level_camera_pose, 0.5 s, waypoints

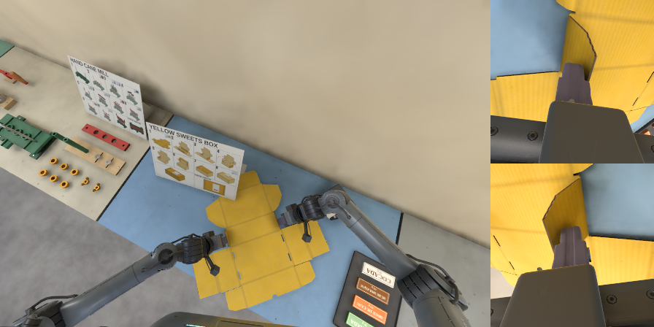R 157 879 73, -40 91 -13, 86 42 28, 0. L -90 878 -5, 40 90 13, 86 -43 28, 0. Base. Camera 943, 0 93 36, 100 0 0
R539720268460591487586542528000 L478719249540590513586457528000 B500500500

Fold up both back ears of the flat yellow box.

R529725265460591487586542528000 L488725252540591513586458528000
